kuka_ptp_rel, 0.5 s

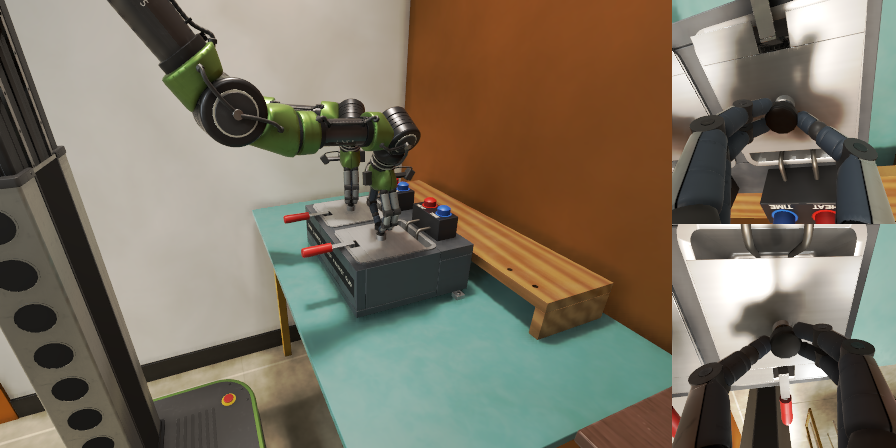R joints -8 25 60 34 -83 92, 601 -99 947, -1 -11 -99, 5 -99 11, 22, tips 0 -20 144, 12 17 146, -12 20 146. L joints -18 25 59 -34 -85 -87, 602 102 946, -3 -10 -99, 31 94 -10, 23, tips 0 20 145, 12 -20 146, -12 -20 146. Torso joints 830. Base. Camera 230 -802 1321, 30 85 -43, 94 -35 -3

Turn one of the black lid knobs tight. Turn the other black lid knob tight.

R: PTP_REL {A1 -0.01, A2 -0.11, A3 0.60, A4 -0.04, A5 -0.39, A6 0.28}
R: GRIP(31.3)
R: SET_thumb({thumb_x 0.0, thumb_y -26.2, thumb_z 9.3})
R: SET_index({index_x 0.0, index_y 21.2, index_z 7.2})
R: SET_middle({middle_x 0.0, middle_y 25.1, middle_z 8.4})
L: PTP_REL {A1 0.00, A2 -0.08, A3 0.43, A4 0.01, A5 -0.29, A6 -0.19}
L: GRIP(32.3)
L: SET_thumb({thumb_x 0.0, thumb_y 28.3, thumb_z 10.5})
L: SET_index({index_x 0.0, index_y -24.2, index_z 7.6})
L: SET_middle({middle_x 0.0, middle_y -25.1, middle_z 8.6})
